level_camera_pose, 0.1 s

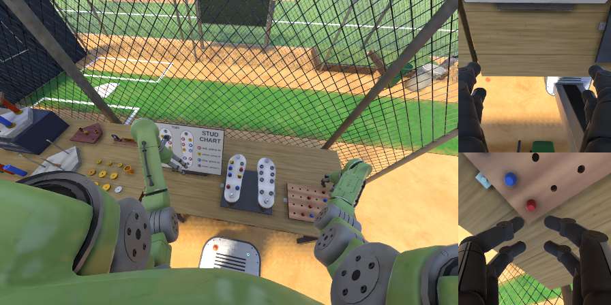R 571 823 334, 11 99 11, -72 0 69, 24, tips 18 -20 146, 18 20 146, -18 20 146, -18 -20 147. L -282 631 348, 0 100 0, 98 0 -18, 126, tips 18 74 147, 18 -74 147, -18 -74 147, -18 74 147. Base. Camera 917, 0 83 56, 100 0 0
R643706334511599511428500569024t500500500i500500500m500500500r500500500 L429658337500600500598500482126t500500500i500500500m500500500r500500500 B500500500

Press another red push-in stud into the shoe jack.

R645712333513598512434500575024
